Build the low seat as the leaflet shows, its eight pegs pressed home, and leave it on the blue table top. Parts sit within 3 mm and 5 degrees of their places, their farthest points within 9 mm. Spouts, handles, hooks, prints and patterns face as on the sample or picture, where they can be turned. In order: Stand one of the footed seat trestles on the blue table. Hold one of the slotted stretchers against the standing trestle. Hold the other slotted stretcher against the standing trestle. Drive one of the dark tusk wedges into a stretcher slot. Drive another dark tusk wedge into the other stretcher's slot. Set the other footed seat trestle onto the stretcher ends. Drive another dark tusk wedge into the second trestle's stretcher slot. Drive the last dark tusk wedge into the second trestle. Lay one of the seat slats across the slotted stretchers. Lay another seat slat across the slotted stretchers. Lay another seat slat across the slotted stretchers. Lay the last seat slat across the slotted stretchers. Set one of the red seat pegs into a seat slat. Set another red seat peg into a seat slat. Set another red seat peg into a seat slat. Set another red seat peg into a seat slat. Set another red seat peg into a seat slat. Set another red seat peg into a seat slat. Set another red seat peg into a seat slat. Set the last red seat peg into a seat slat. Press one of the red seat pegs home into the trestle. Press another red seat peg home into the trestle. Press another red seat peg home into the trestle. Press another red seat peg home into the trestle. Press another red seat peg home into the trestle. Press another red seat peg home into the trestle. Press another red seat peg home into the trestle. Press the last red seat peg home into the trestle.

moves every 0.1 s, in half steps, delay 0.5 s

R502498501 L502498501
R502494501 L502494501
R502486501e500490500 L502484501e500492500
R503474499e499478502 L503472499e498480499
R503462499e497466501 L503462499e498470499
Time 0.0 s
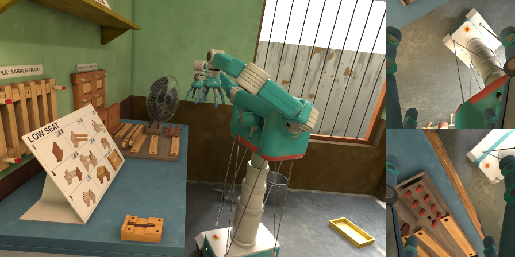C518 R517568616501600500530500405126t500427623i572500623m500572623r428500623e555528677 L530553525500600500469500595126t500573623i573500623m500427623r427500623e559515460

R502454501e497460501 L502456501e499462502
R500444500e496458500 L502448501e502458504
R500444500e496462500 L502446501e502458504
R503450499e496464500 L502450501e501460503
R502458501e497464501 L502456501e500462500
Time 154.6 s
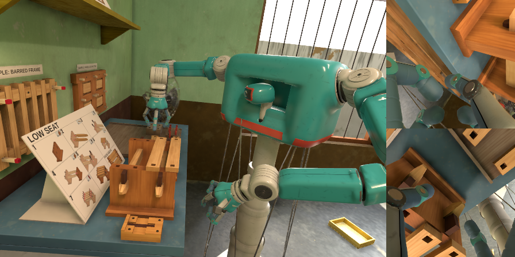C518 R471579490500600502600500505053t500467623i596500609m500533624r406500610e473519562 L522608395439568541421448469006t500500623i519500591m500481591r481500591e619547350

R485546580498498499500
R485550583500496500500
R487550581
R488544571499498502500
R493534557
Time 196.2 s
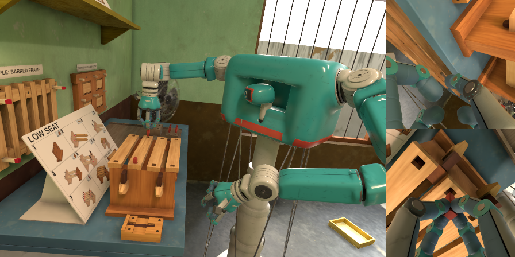C518 R466575467500600500600500506005t500491622i509500622m500510622r490500622e466524540 L522608395439568541421448469006t500500623i519500591m500481591r481500591e619547350

hold
hold
hold
R502500501t500509495i486500492m499486492r514500492
Rt500499500i499500500m500499500r501500500
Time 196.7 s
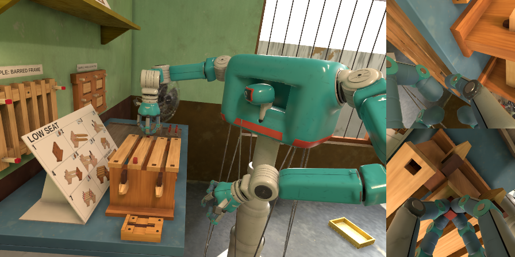C518 R466581467500600500600500506005t500491622i509500622m500510622r490500622e467527541 L522608395439568541421448469006t500500623i519500591m500481591r481500591e619547350

R502498501t500498500i501500500m500501500r499500500
R502492501t500497500i502500500m500502500r497500500
R502476501t500497499i503500499m500503499r497500499
R501456506
R503438528t500499500
R508434555500502500500t500499501i503500501m500503501r498500501
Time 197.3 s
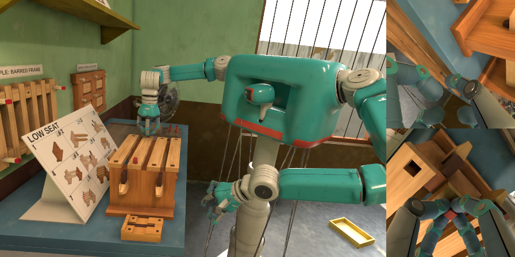C518 R466582467500600500600500506007t500490622i510500623m500510623r490500622e467527540 L522608395439568541421448469006t500500623i519500591m500481591r481500591e619547350

R513454581t500498501i503500501r498500501
R514482594500502500500t500498501r498500501
R512504593
R510518585m500501500
R511528587i501500500
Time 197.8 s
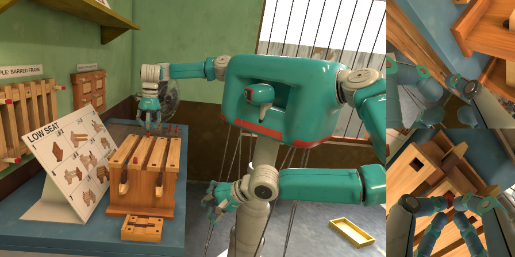C518 R466574469500600500600500506014t500486621i513500622m500513622r486500622e467523543 L521608395439568541421448469006t500500623i519500591m500481591r481500591e619547350

R511534595501502498500
R513536600
R513538603
R513536603
R511534602
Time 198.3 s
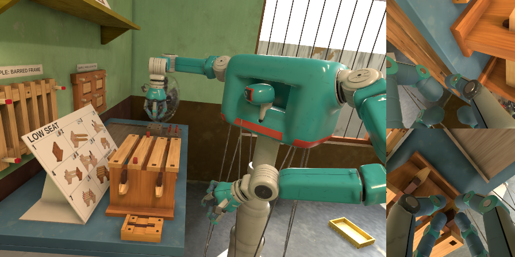C518 R469570492500600500600500504018t500484623i516500623m500516623r484500623e475512565 L522608395439568541421448469006t500500623i519500591m500481591r481500591e619547350

R511532602499502502500
R511530602
R512528605
R510528603500502500500
R509530605
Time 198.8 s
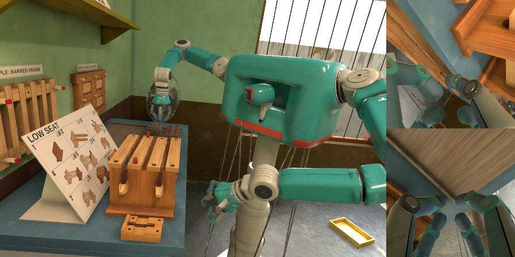C518 R472581520501600500600499503018t500484623i517500623m500516623r484500623e490491581 L522608395439568541421448469006t500500623i519500591m500481591r481500591e619547350

R511530606
R511530606
R511530606502502501500
R511530606
R510530603
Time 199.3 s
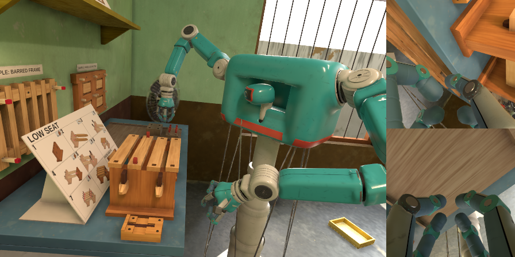C518 R476590548501600499600499502019t500484623i517500623m500516623r484500623e500474580 L522608395439568541421448469006t500500623i519500591m500481591r481500591e619547350

R508526588500500500500
R506518570
R504508538
R503502514
hold
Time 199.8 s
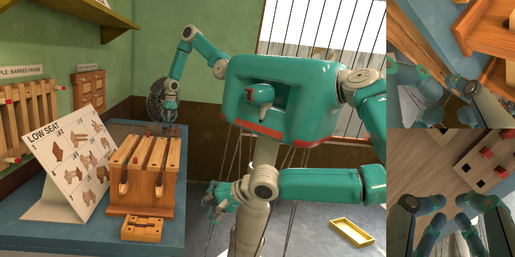C518 R479598577501600500600499500019t500484623i517500623m500516623r484500623e501475581 L522608395439568541421448469006t500500623i519500591m500481591r481500591e619547350

hold
R499518502
R497540505500502500500
R497544505
R498536503t500504500i496500500m500496500r503500500
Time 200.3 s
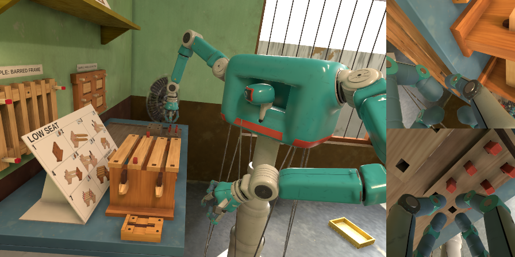C518 R481603592501600500600499500019t500484623i517500623m500516623r484500623e502480585 L522608395439568541421448469006t500500623i519500591m500481591r481500591e619547350

R501530503r504500500
R502526501t500504500i495500500m500496500
R500514500t500504500i495500500m500495500r504500500
Rt500504500i495500500m500495500r504500500
Rt500501500i499500500m500499500r501500500
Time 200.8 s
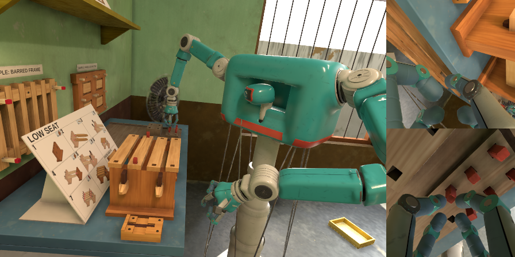C518 R480610593501600500600499499019t500484623i517500623m500516623r484500623e499486586 L522608395439568541421448469006t500500623i519500591m500481591r481500591e619547350

R502498501t500509494i486500491m500486491r513500492
Rt500516489i476500482m500476482r524500483
Rt500517489i475500482m500475482r524500483
R500494500t500516489
R500470500t500517488i476500482m500475482r524500482
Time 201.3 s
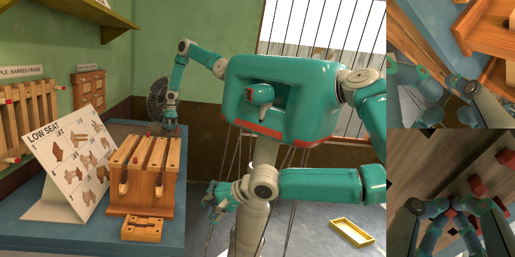C518 R480616593501600500600499499009t500489623i512500624m500512624r488500623e496491586 L522608395439568541421448469006t500500623i519500591m500481591r481500591e619547350

R500444500i475500482r525500482
R500430496t500517488i475500481m500474481
R499430487t500518488i474500480m500474480r526500481
R487440461m500473480
R474452432t500518487m500473479r526500480
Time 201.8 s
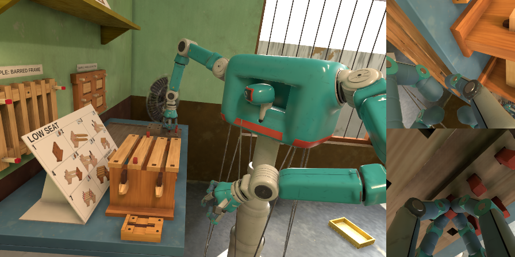C518 R480615593501600500600499499005t500491622i509500622m500510622r490500622e496491586 L522608395439568541421448469006t500500623i519500591m500481591r481500591e619547350

R467458413e501478487
R465460405e499484490
R464460404
R466462408t500519487i473500479r527500480
R464462404
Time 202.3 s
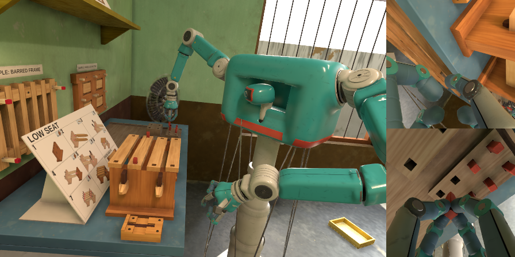C518 R479599589501600500600499499005t500491622i509500622m500510622r490500622e502477584 L522608395439568541421448469006t500500623i519500591m500481591r481500591e619547350

R463462401
R465460402
R468462404
R470464405499498502500
R473466405
